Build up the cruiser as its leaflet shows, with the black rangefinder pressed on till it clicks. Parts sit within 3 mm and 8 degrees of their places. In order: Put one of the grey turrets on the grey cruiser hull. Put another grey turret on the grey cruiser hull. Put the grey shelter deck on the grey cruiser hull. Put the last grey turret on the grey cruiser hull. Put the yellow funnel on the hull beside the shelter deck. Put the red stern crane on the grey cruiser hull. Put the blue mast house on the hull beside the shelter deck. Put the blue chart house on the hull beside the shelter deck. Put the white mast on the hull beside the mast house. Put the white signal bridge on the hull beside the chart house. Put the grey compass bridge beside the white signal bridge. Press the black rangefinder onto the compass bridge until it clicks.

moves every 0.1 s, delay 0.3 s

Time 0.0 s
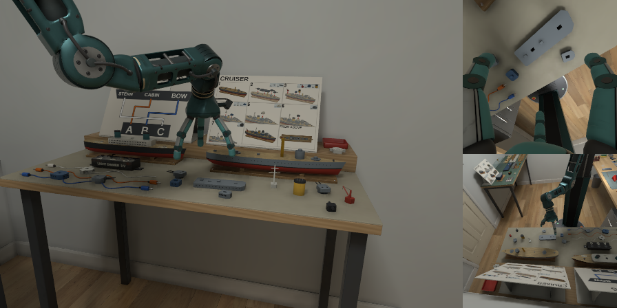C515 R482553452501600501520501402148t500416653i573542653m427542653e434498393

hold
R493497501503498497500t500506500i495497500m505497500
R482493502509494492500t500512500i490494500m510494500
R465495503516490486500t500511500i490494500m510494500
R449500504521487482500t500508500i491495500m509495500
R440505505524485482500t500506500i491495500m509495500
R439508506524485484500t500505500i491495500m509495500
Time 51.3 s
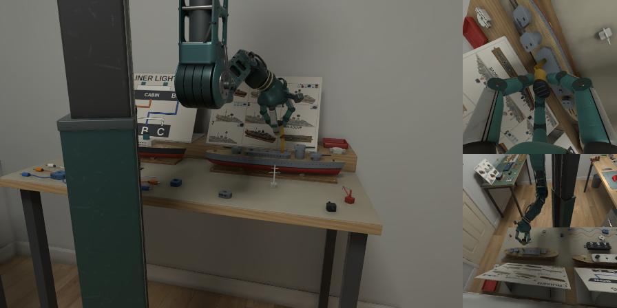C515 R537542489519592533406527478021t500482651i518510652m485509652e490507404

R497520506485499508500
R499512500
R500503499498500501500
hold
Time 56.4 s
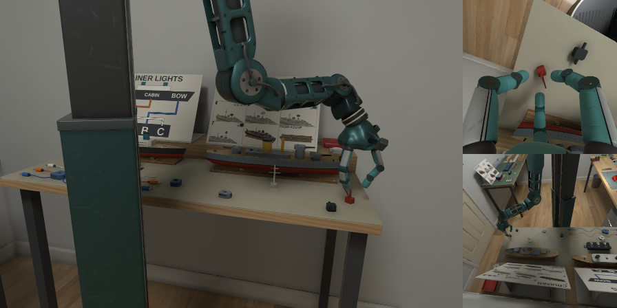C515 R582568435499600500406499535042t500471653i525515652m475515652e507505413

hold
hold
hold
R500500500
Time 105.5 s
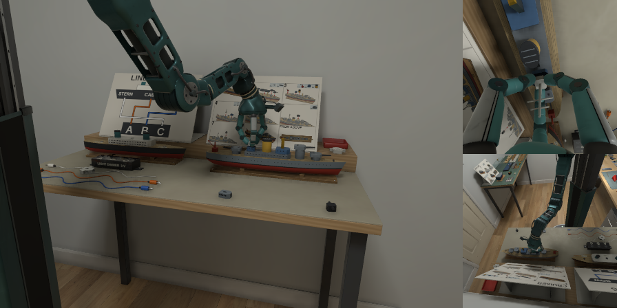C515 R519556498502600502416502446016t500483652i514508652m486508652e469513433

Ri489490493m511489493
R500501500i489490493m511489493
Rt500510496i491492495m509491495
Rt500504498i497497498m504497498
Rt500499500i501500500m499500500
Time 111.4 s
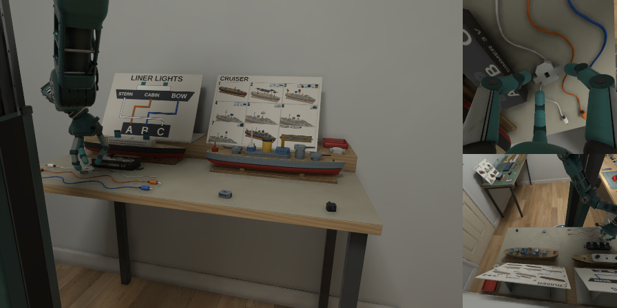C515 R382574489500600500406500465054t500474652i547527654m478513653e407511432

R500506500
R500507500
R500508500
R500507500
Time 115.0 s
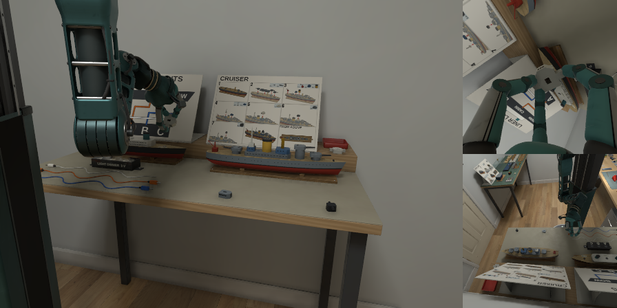C515 R458534492511572568407533481033t500487652i541524653m488507651e440530392

R562498504497505490500m517492490
R562499504496505492500m517492490
R563500503493505493500m517492490
R564502504490504496500m517492491
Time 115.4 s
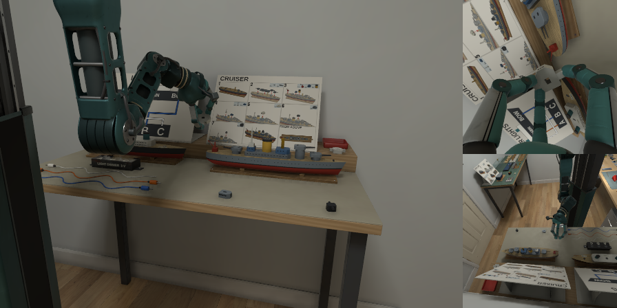C515 R485533493527573563412545485033t500487652i541524652m488507651e442530397

R564504505486504500500m517492491
R564506505481503506500m517492490
R564509505476502512500m517492490
R558511505476501515500m517492490
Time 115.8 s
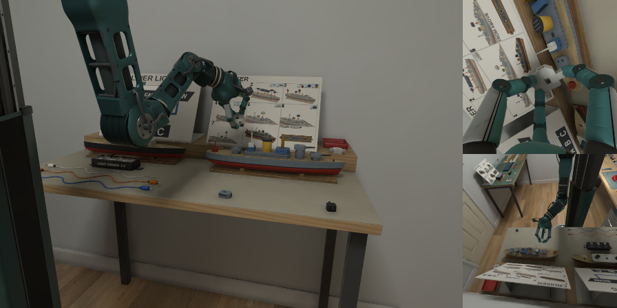C515 R513534494534579550414548483033t500487652i541524652m488507651e451527410

R546512504479501515500m517493490
R537513503481501515500m517493490
R527514503484501513500m517493490
R517517502488500511500m517493490
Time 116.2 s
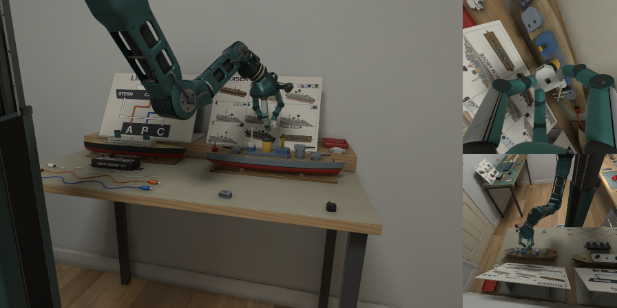C515 R538539495517597520406522473033t500487652i541524652m488507651e473512431

R507515501492500507500m517493490
R502507500m517493490
Rm517493490
R499500500500500500500m517493490
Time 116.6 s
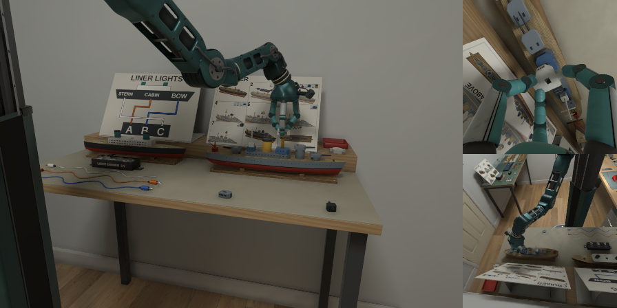C515 R546546495500600500404500471033t500487652i541524652m488507651e485496441

Rm517493490
Rm517493490
R500501501t501516491m517493490
R500502500500501499500t501516491m517493490
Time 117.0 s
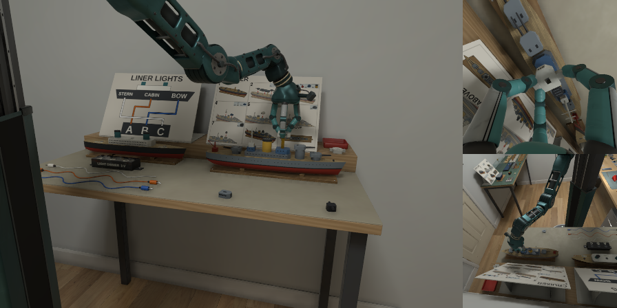C515 R545546495500600499404500471033t500487652i541524652m488507651e486496441

R500503499500502498500m517494491
R499503499m517494491
R499503500m517494491
R500504500m517494491
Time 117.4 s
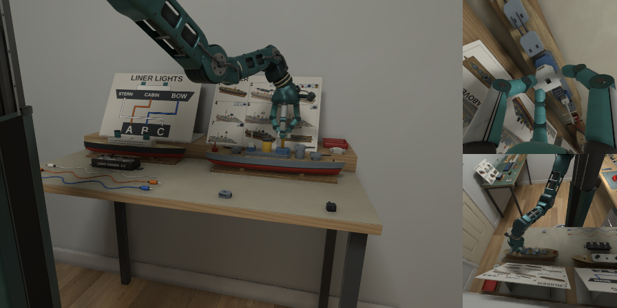C515 R546547496501600500404501472033t500487652i541524652m488507651e485496441

R501505500m517494491
R500506500t501515492m517494491
R500507500t501515492m517494491
R500507500t501515492m517494491
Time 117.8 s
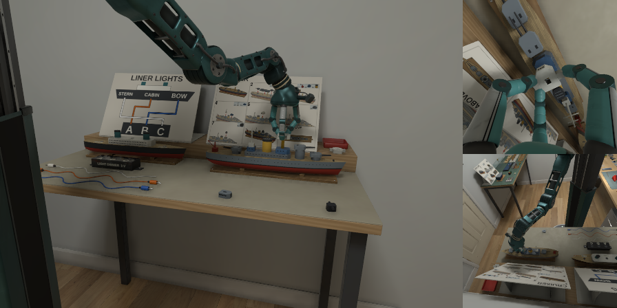C515 R546548496502600499404501473033t500487652i541524652m488507651e485496441

R500506500t501515492m517494491
R500505500t501515492m517494491
R500505500t501515492m517494491
R500506500t501515492m517494491
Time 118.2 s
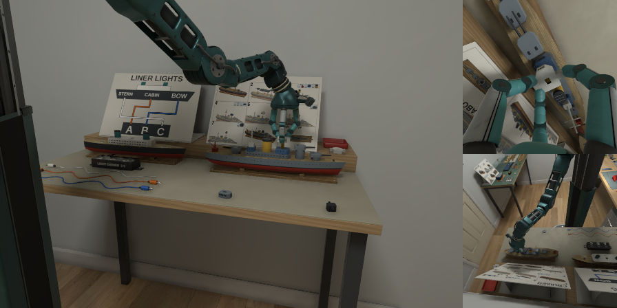C515 R545551495501600499404501473033t500487652i541524652m488507651e485497441

R500506500t501515492m517494491
R500505500t501515492m517495491
R500505500t501515492m517495491
R500506500t501515492m517495491
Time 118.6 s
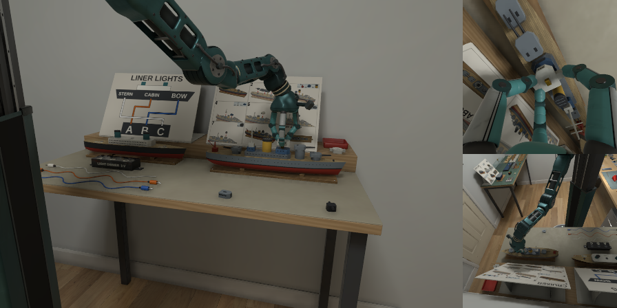C515 R546554495501600499404501473033t500487652i541524652m488507651e485497441

R500506500t501515492m517495491
Rt501515492m517495491
R500501500t501515492m517495491
Rt501515492m517495491
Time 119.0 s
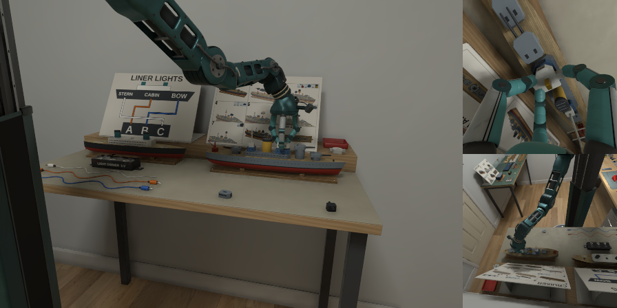C515 R545556495501600499404501473033t500487652i541524652m488507651e485497441

Rt501515492m517495491
Rt501514492i479488494m515495492
Rt500506497i490494499m507498497
Rt500499500i500500501m500500501
Ri501500500m499500500
Rt500499500i501501500m499501500
Rt500498500i501501500m498501500
Rt500496500i503502500m497502500
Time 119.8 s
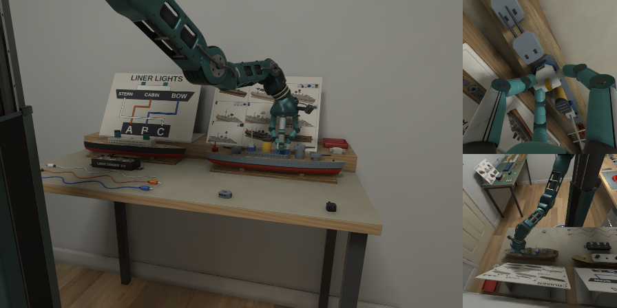C515 R545556495501600499404501473037t500485652i543525652m487508652e485497441

Rt500483500i508505500m485509500
Rt500476500i512507500m475515500
Rt500476500i514508500m476514500
Rt500480500i515508500m482511500
Rt500484500i513508500m487508500
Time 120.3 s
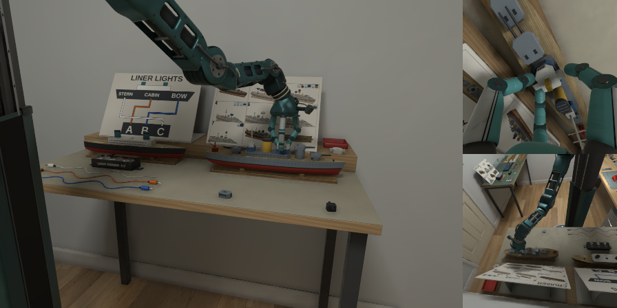C515 R545556495501600499404501473056t500473652i549528653m478513652e485497441

Ri507504499
Ri501501499
Ri498499500
Ri497498500
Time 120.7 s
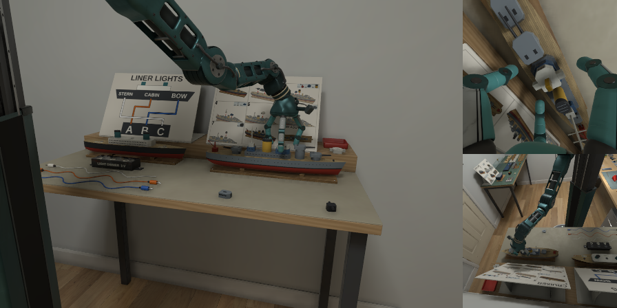C515 R545556495501600499404501473105t500447652i567538653m455526652e485497441

Ri497498500
Ri496498500
Ri496498500
Ri496498500
Ri496498500
Ri496498500
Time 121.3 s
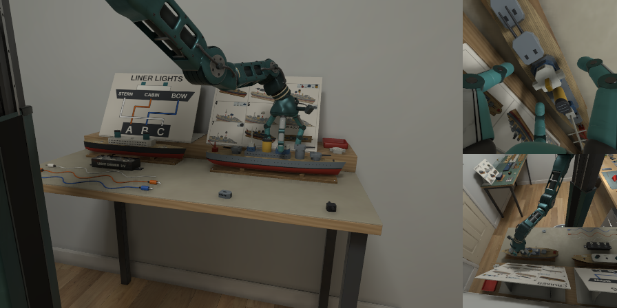C515 R546556495502600499404501473104t500445652i561535652m452528652e485497441

Ri496498500
Ri496498500
Ri496498500
Ri496498500
Ri496498500
Ri496497500
Ri496497500
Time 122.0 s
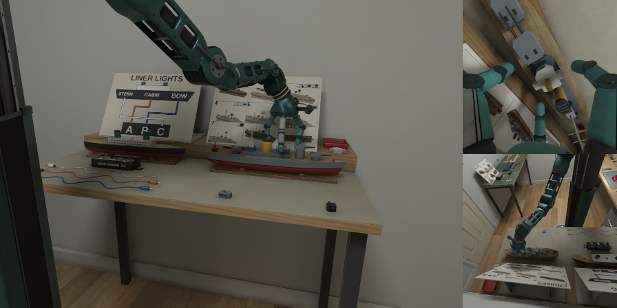C515 R546556495502600499404501473099t500445652i554531652m452528652e485497441

R500491500
R500478500
R496473495502500497500
R489476487506501494500
